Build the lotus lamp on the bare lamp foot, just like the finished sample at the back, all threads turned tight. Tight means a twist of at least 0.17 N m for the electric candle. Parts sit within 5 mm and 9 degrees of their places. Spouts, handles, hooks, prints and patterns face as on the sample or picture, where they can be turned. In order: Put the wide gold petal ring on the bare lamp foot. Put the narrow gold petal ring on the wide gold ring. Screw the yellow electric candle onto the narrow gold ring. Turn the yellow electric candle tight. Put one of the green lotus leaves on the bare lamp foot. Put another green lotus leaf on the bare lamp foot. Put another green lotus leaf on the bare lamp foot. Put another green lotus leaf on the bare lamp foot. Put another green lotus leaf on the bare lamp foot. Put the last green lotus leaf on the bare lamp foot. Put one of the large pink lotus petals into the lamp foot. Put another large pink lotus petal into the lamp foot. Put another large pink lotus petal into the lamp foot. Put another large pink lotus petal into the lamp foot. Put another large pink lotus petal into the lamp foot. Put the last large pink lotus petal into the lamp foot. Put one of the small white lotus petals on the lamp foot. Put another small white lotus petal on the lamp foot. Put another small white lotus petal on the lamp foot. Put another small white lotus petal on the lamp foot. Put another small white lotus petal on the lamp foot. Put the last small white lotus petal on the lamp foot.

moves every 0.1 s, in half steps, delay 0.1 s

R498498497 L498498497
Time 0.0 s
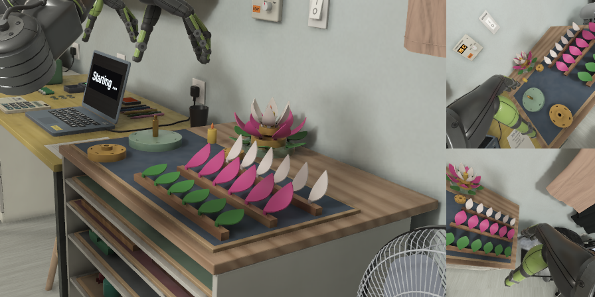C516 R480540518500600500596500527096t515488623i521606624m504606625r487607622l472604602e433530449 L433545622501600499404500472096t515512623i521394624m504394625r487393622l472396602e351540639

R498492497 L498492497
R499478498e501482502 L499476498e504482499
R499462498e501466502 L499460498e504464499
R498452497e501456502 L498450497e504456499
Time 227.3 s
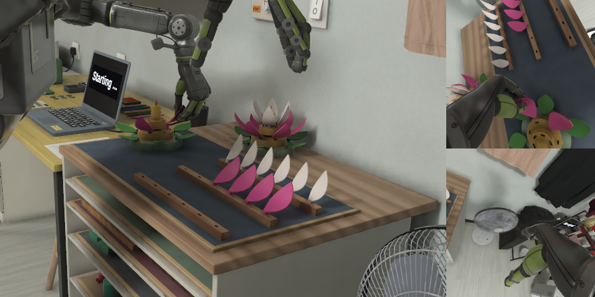C516 R511526426500600499600500508096t515488623i521606624m504606625r487607622l472604602e439519383 L476593626467590529433456559000t515458624i523446625m506447625r490458556l478459551e405527646

L484496525499520498500
L490502513498510501500
L495504504498504501500
L497504500
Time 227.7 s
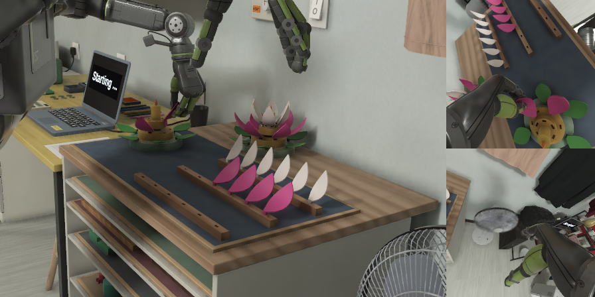C516 R511526426500600499600500508096t515488623i521606624m504606625r487607622l472604602e439519383 L474593630470590532439456566000t515458624i523446625m506447625r490458556l478459551e403524646

hold
Lt501483493r500499499
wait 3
L499498498
hold
hold
L499498498
hold
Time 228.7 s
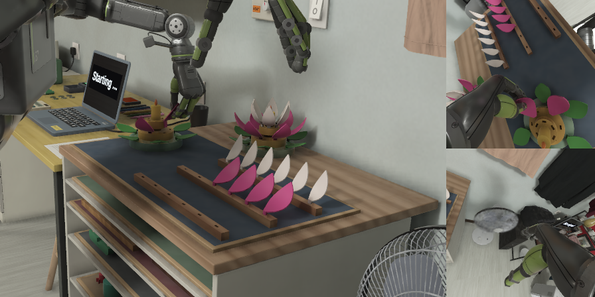C516 R512526426500600499600500508096t515488623i521606624m504606625r487607622l472604602e439519383 L474593630470590532439456566000t515458624i523446625m506447625r490457556l478459551e403524646

hold
L497500500494504499500
L496504501490510500500
L496506501490510500500
L497504500492506499500
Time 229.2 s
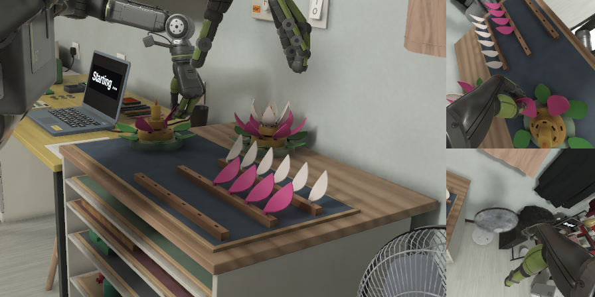C516 R512526426500600499600500508096t515488623i521606624m504606625r487607622l472604602e439519383 L474594630471591529441459570000t515458624i523446625m506447625r490457556l478459551e403524646

hold
L497498500498502501500
hold
hold
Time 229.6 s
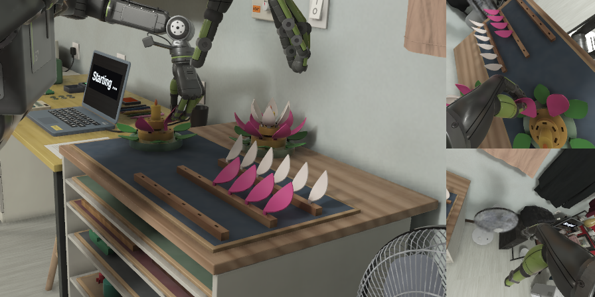C516 R512526426500600499600500508096t515488623i521606624m504606625r487607622l472604602e439519383 L473595630472592527444462573000t515458624i523446625m506447625r490457556l478459551e403525646

hold
L497500500
L496504501t500484494
L491504502
L491504502
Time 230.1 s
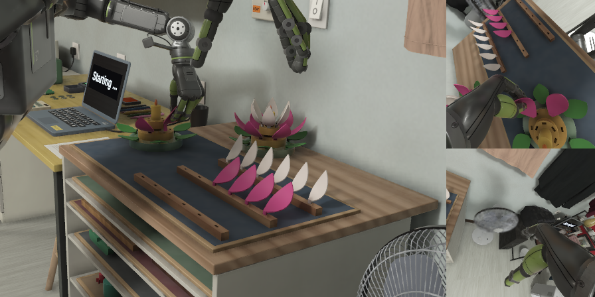C516 R512526426500600499600500508096t515488623i521606624m504606625r487607622l472604602e439519383 L473596630472592527444462573000t515458624i523446625m506447625r490457556l478459551e403525646

L496504501
L498506501
L500506503499500498500
L498506501498500497500
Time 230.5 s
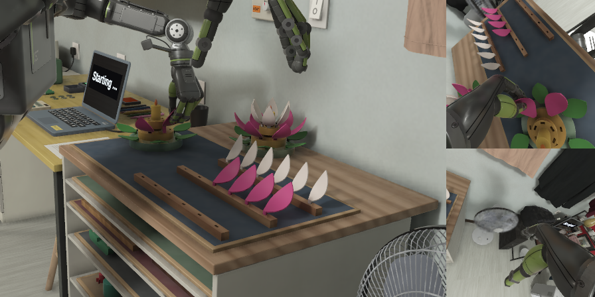C516 R512526426500600499600500508096t515488623i521606624m504606625r487607622l472604602e439519383 L472597630472592527444462573000t515458624i523446625m506447625r490457556l478459551e403524646

L497506500495498494500
L497506500493496490500
hold
L497502502498498497500
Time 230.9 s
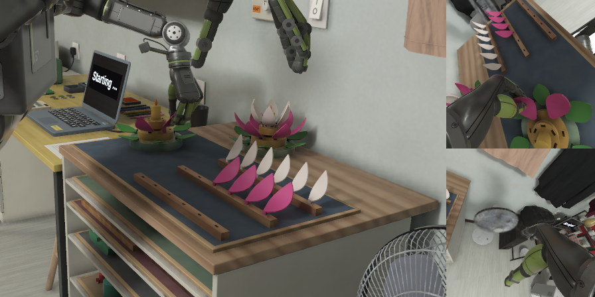C516 R512526426500600499600500508096t515488623i521606624m504606625r487607622l472604602e439519383 L473599630476594523441467574000t515458624i523446625m506447625r490457556l478459551e401522646

hold
hold
L497500500
hold
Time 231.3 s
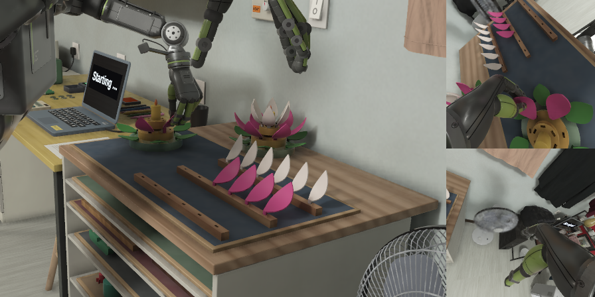C516 R512526426500600499600500508096t515488623i521606624m504606625r487607622l472604602e439519383 L473599630477595522440468574000t515458624i523446625m506447625r490457556l478459551e401522646

hold
L492502503486496485500t502480491i498511495m499511494
L489502506475492474500t504468483i496517492m498517490r500500501
L490502507479490476500t505463478i495520490m498520488
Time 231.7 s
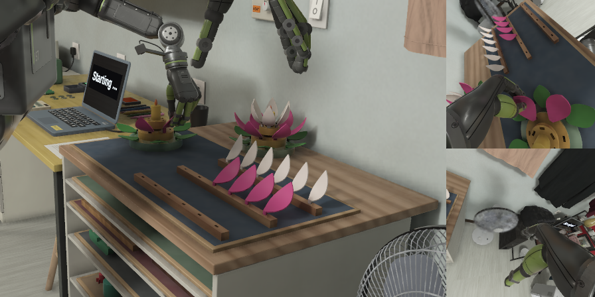C516 R512526426500600499600500508096t515488623i521606624m504606625r487607622l472604602e439519383 L472599630483597515437477574000t515457624i523446625m506446625r490457556l478459551e399519646

L494504505487490482500i497521489m498521487
L496508501490490487500i499522489r500499499
L497510500492492489500i495520490m498522486
L497512500495494494500
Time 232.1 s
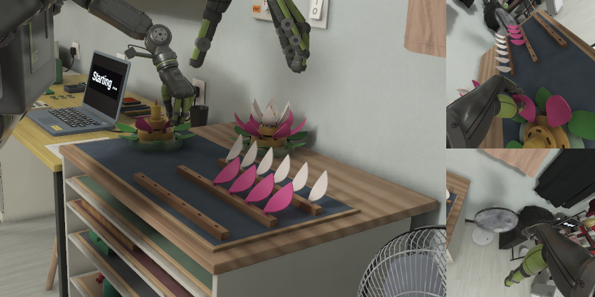C516 R511526426500600500600500508096t515488623i521606624m504606625r487607622l472604602e439519383 L472599631495600505430492571000t514456623i523446625m506446626r490457556l478459551e395512646

L499516498496494498500
L499520498
L499522498
L500520497
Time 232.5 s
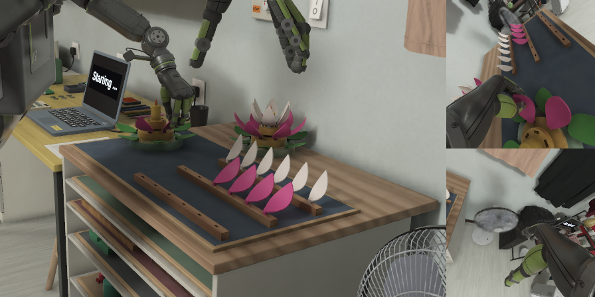C516 R511526426500600500600500508096t515488623i521606624m504606625r487607622l472604602e439519383 L472601631496600504427494568000t514456623i525446625m506446626r490457556l478459551e395511645

hold
L499512498
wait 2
L499510498t503481492i497510496m499513494
L499508498t501500500i500501500m500501500
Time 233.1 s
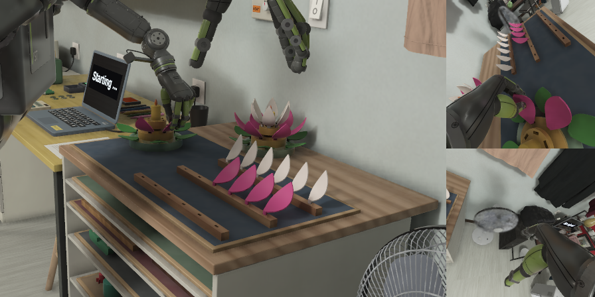C516 R511526426500600500600500508096t515488623i521606624m504606625r487607622l472604602e439519383 L472602631496600505427494568000t514456623i525446625m506445626r490457556l478459551e395512646

L499504498t500502500i500498500m500498500
L500500500t500504500i500497499m500496499
L500498500499500498500t500512500i501491499m500491498r500501502l500501502
L502496499500500500500t500515500i500489499m500490498r500504504l501503503
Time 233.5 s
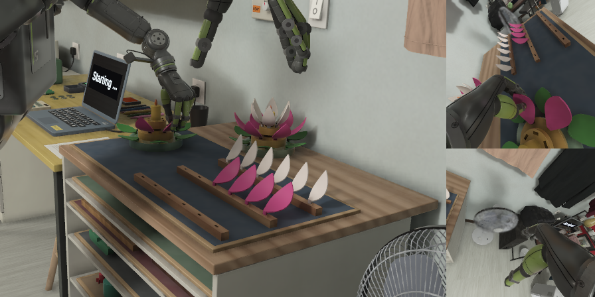C516 R511526426500600499600500508096t515488623i521606624m504606625r487607622l472604602e439519383 L472602631496600504427494568002t514459623i525442625m506441626r490457556l478459551e395512646

L504492495508502507500t501512500i499493500m500494499r500501505l501502505
L507490490514506515500t501504500i498500500m500499500r500501503
L509488486521508522500t501500501m500502501r500499504l501501503
L514484485526508525500r500499503l500500502
